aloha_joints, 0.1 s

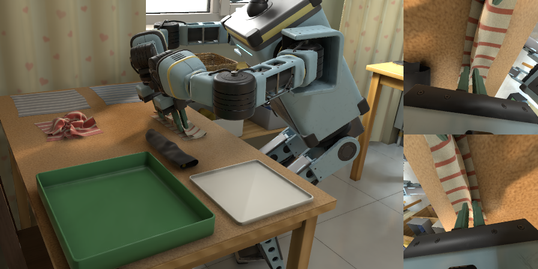R joints 122 2 -92 78 104 -97 -33, 461 33 27, -31 -10 -95, 89 32 -32, 11. L joints 118 42 -87 114 103 -91 1, 415 154 28, -30 -9 -95, -89 -32 31, 9. Torso joints 280. Base. Camera 614 1300 506, -20 -89 -40, -98 20 5
[2.064, 0.741, -1.519, 1.984, 1.798, -1.588, 0.017, 0.08, 2.135, 0.043, -1.604, 1.359, 1.812, -1.700, -0.584, 0.10, 0.280, 0.000, 0.000, 0.000]

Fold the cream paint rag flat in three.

[2.074, 0.738, -1.520, 1.998, 1.789, -1.594, 0.037, 0.16, 2.144, 0.054, -1.601, 1.393, 1.799, -1.687, -0.563, 0.16, 0.280, 0.000, 0.000, 0.000]
